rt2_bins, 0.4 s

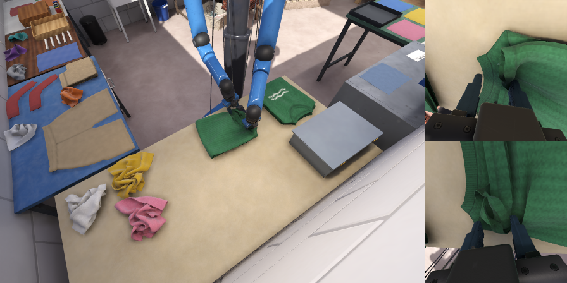R 336 101 834, -14 19 -97, 75 -62 -23, 46. L 433 227 835, -34 -5 -94, 71 -67 -22, 46. Base. Camera 1145 269 1792, -48 -20 -85, -30 95 -6

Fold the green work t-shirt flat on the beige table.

0 127 130 123 113 109 127 131 128 128 123 113 110 134 130 128 128 128
